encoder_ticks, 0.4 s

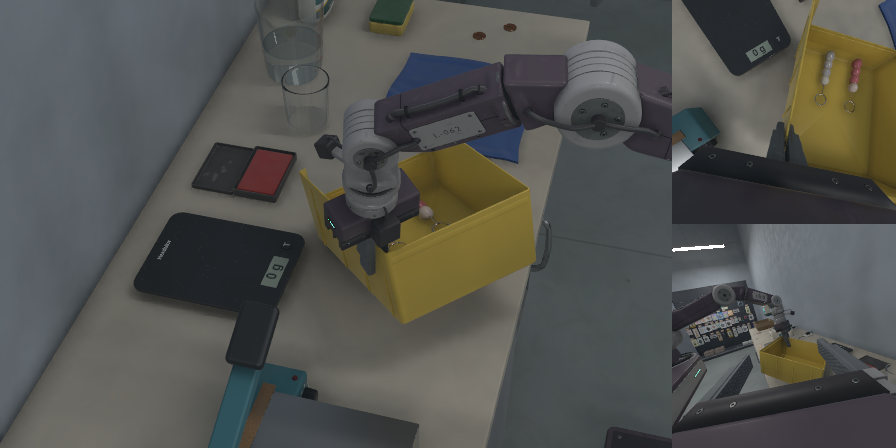R joints 47 46 103 65 100 27, 418 -224 313, 34 94 -7, 94 -34 1, 110. L joints 9 60 54 12 64 120, 578 221 136, 6 -18 -98, -71 -70 9, 3. Torso joints 789. Camera 289 1208 1209, 23 -68 -70, -96 -29 -4
2578,2572,3218,2785,3186,2358,110,2155,2734,2668,2187,2777,3418,3,789

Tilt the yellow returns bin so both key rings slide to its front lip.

2578,2572,3218,2785,3186,2358,110,2223,2683,2920,2374,2556,3169,0,789
